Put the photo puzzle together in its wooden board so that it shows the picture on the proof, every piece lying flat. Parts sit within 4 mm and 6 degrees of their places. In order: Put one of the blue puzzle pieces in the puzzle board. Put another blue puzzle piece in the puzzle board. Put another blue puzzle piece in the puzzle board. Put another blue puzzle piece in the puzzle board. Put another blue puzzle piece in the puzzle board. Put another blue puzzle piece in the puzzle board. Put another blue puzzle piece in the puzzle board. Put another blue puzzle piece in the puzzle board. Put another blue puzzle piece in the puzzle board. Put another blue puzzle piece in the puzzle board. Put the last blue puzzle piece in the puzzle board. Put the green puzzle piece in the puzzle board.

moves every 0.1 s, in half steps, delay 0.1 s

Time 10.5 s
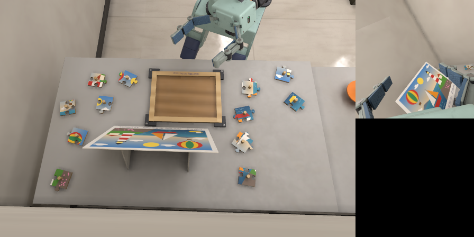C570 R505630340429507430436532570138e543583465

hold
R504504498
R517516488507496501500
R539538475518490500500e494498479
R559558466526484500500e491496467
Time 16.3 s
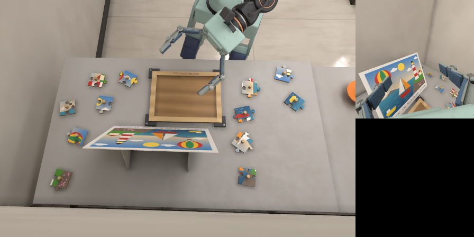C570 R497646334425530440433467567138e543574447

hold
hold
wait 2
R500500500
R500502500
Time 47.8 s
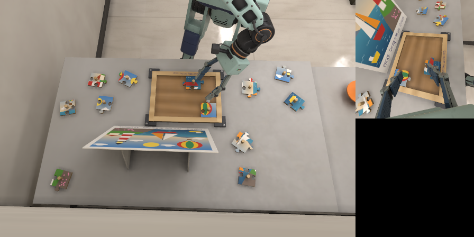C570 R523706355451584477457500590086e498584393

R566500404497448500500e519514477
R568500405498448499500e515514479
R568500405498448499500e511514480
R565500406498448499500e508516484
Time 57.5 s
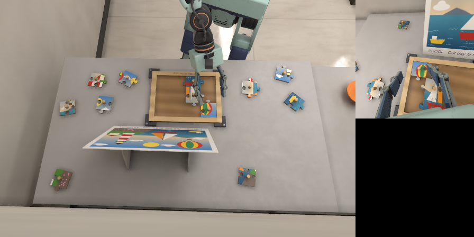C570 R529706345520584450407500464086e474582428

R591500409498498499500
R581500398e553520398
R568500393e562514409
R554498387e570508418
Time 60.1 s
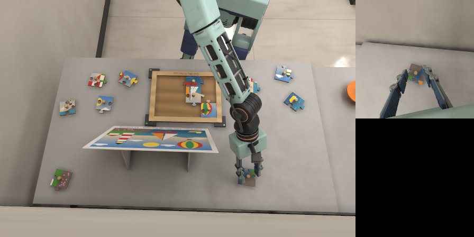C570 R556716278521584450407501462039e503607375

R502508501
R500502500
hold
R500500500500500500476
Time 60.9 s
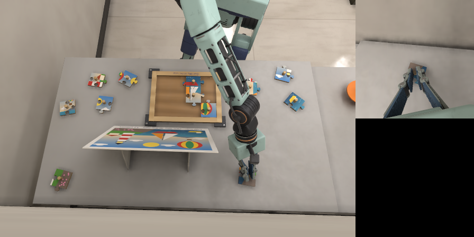C570 R556718279521584450407500462011e504608374

hold
hold
hold
R500488500
R499472502500502500500
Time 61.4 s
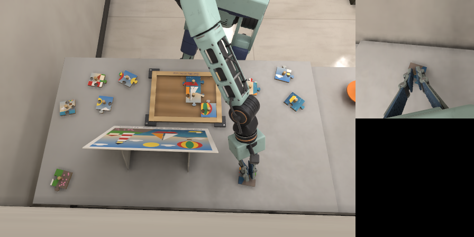C570 R556718279521584450407500462010e504608374

R499450507500506500500e497466516
R501440514500514500500e508448519
R500446526500528500500e534426518
R497464539500540500500e551424516
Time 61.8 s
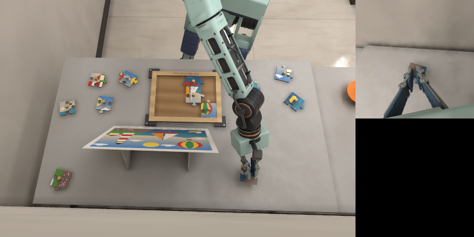C570 R556709280518584448406500467010e504600377

R493484549502550501500e544444513
R488494555503558500500e536466506
R486500558500562500500e534476502
R484502560500564500500
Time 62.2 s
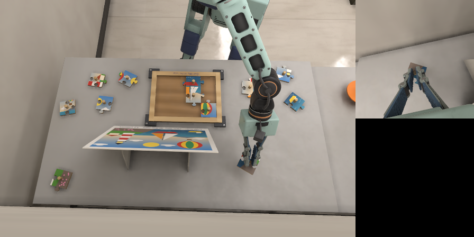C570 R554704290500584446400501502010e513588380

R482500560500562500500
R476502563503562500500
R472502562503562500500
R469502563502564501500e523502491
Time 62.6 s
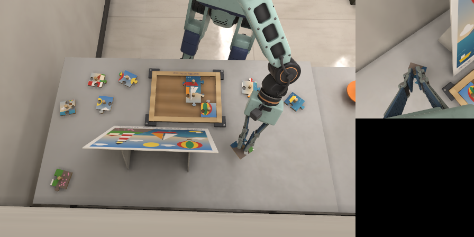C570 R550704303476584451411501546010e521584380

R467504566502564501500
R467504566503562500500
R461502566503562500500
R458502567503562500500
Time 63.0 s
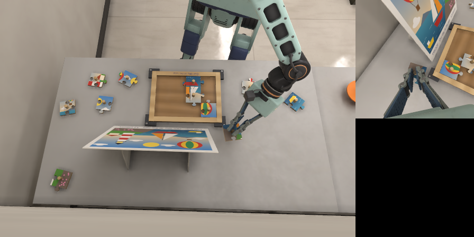C570 R543704317456584467441501581010e525584379

R455502567502564501500e491506498
R453502567502564501500
R450504567501562498500
R446502569501562498500
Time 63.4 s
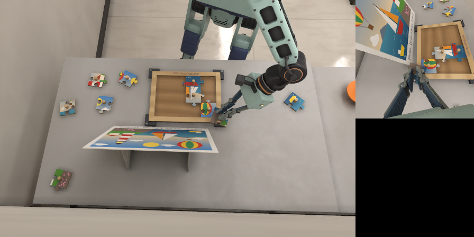C570 R534704331446584490484501599010e524584379

R442500571503562500500
R440500570503562500500
R437502567501562498500e454498519
R433502569500562500500e448496525
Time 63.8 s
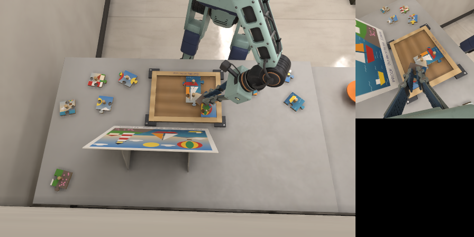C570 R522704346448584515530501596010e518582382

R430500569500562500500e447496529
R430500569502560501500
R435506563503554500500
R441512553501546498500
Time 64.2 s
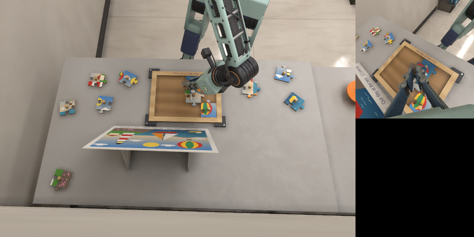C570 R507704361460584537569501572010e507581389

R457522537500534500500
R474530522500520500500
R488532511502508501500
R497530503
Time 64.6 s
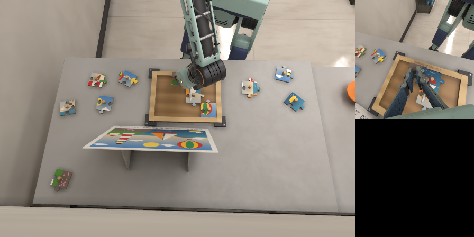C570 R497709370472584546586500552010e499583392

R501520498
R500510500
hold
R500500500
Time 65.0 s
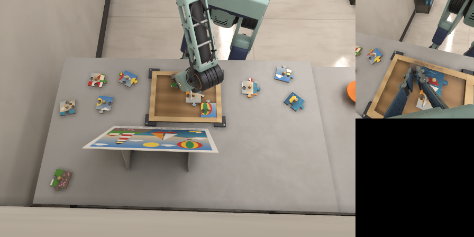C570 R497713370472584547586500551010e499586390

hold
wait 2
R500502500
R500504497
R498506496500498500500
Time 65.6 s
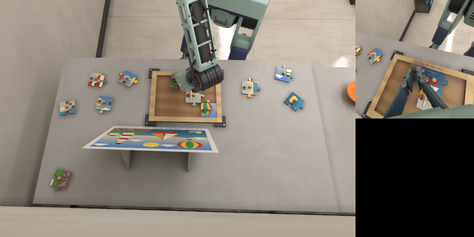C570 R497713370472584547586500551010e499586390

R500506497
hold
R500502500
R500504500
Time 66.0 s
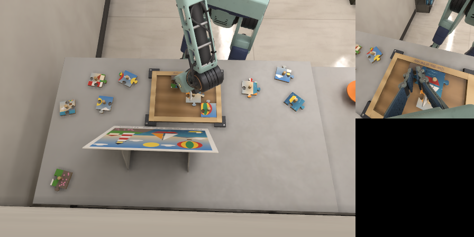C570 R497714370471584547586500552010e499587389

R500508500
R500506500
hold
hold
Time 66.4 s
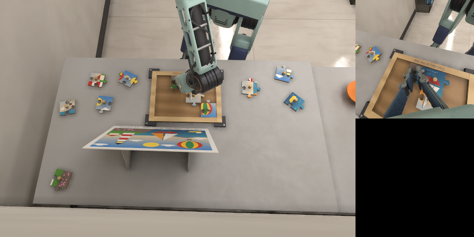C570 R497716370471584547585500552010e499588389

hold
R500502500
R502504501
R502506501
R499506502e492506501
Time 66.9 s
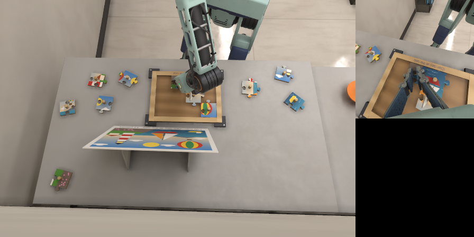C570 R497716370471584547585500552010e499588388

R500504500
R500502500
hold
hold
R500502500498502499519
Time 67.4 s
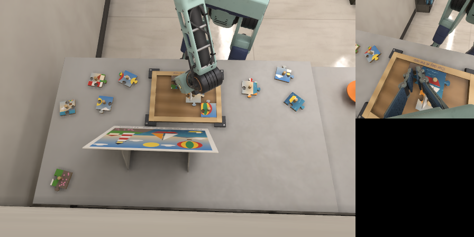C570 R497717370471584547585500552010e498589388

hold
R500500500499500502500
hold
R500500500
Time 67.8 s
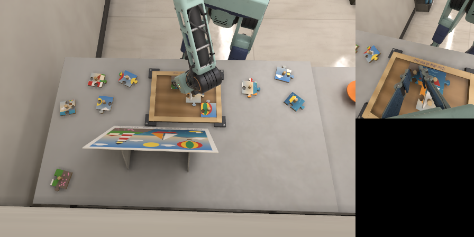C570 R497717370472584546586500551030e498589389

hold
hold
hold
R500490500500500500504
R497478500
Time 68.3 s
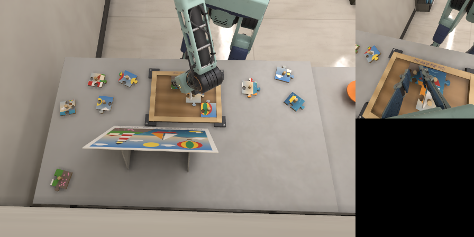C570 R497717370471584546586501551030e498589388

R487462497500498500500
R471454494500496500526
R443460487503490500500
R417472481503486500540
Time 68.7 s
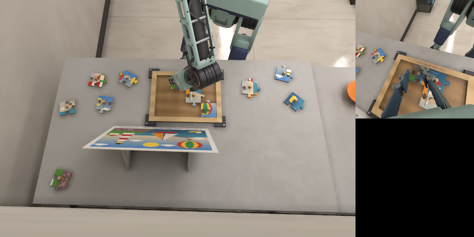C570 R494710369471584546585501553039e498584392

R393486476502482501539e470508517
R379494473502480504500e466518513
R375500472502480504500
R376502471502478501500
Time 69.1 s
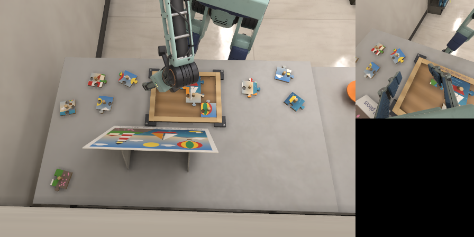C570 R472706364465583543578500563090e493585396

R374500471500478503500
R376500471500478503500
R376500471500478503500
R374500471502478504500e466540506
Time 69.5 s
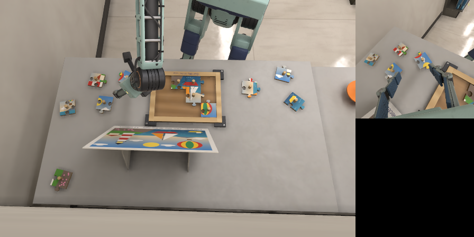C570 R445706358458582538567500574090e486591397

R375502469501478506500
R375502469499478504500
R375500469499476504500
R376500471499478504500
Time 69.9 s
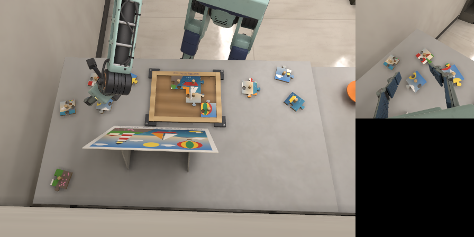C570 R418706352451581532555499584090e479601398

R388502472499480504500
R405502476499482504500
R433500481499486504500
R459500487499490502500
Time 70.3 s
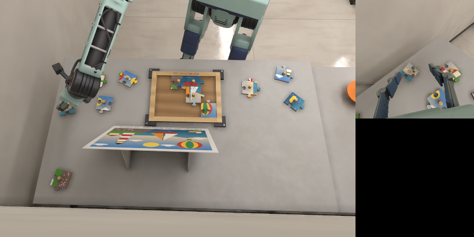C570 R394706347446580526543499590090e475613397

R481500492
hold
hold
hold
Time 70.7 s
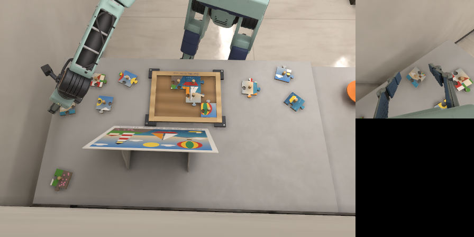C570 R388706346445580523539500592090e474617396

R501500498499500502500
hold
hold
hold
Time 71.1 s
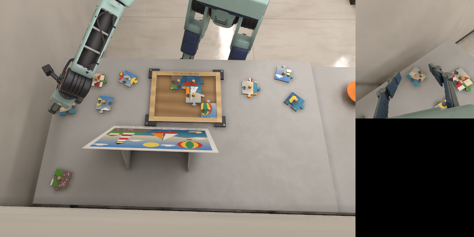C570 R388706345444580523539501592090e474617396

R498516496500500500465
R498530490500500500460
R498542490500500500460
R499546494500500500460
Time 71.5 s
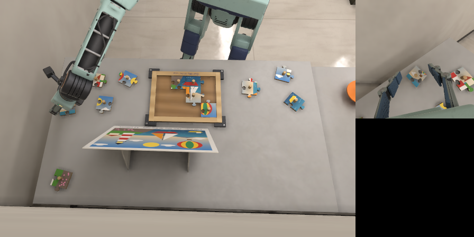C570 R388709344444580523539501592081e474620395

R500540497500500500460e498536496
R500530497500500500469
R500516500
R500508500
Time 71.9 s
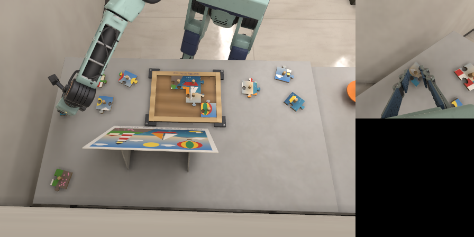C570 R388717344445580523539500592026e474628394

hold
hold
R500500500500500500476
hold
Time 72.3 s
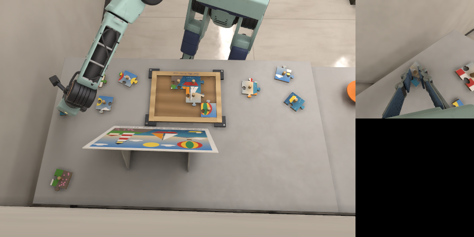C570 R388718344445580523539500592024e474629394

hold
hold
hold
hold
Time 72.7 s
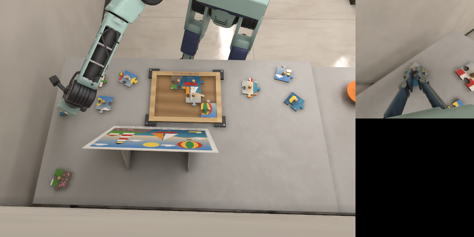C570 R388718344445580523539500592010e474629393

hold
hold
R500488500
R503472500500498500500
R512452502500492500500
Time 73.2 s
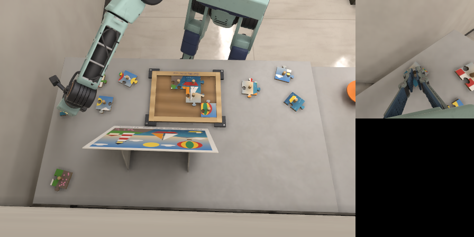C570 R388718343445580523539501592010e474628394

R524440502500486500500
R544446503500472500500
R563464505500460500500e505384553
R582482508501448498500e511390559
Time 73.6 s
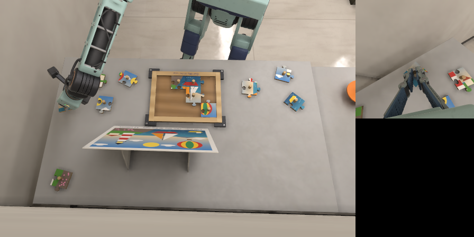C570 R393707344441580516527501596010e474609399

R597496508501440498500e520400555
R606502507501436498500e526412550
R607504508503436497500e526426547
R605504508503436497500e519442549
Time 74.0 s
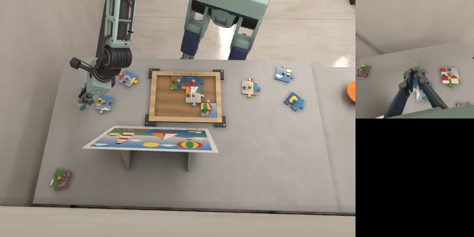C570 R413704345439579490484501599010e479587411

R603504510501436498500e508456556
R608504511501434498500e496468564
R607504508501434498500e487480569
R606502507500434497500e479492573
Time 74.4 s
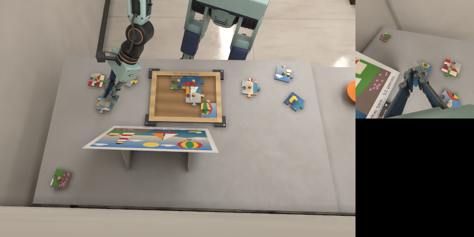C570 R436704347451579464440500580010e481577423

R605504508500434497500e468508583
R603502507501434498500e462522588
R603502507500434500500e463528583
R603500507498434499500e470526568
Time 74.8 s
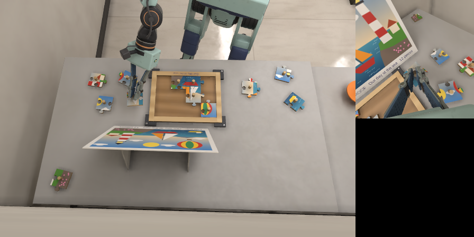C570 R459705350474580446410500543010e476577439

R603500507498432499500e479522550
R601500506498434499500e490512525
R603500507498434499500
R605500508500434500500
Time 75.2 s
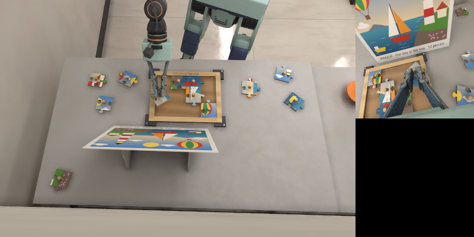C570 R482704352503580440400500495010e472581449

R603502510501434498500e520480454
R603500510501434498500e532472430
R602500509500436500500e540470417
R595504508500442500500e539478418
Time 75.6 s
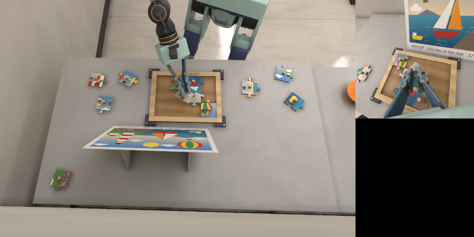C570 R504705354531580449414501449010e476577441

R582510508501450498500e534490424
R559520507501462498500e521504434
R536530504500476500500e505516450
R517532501500488500500e491524470
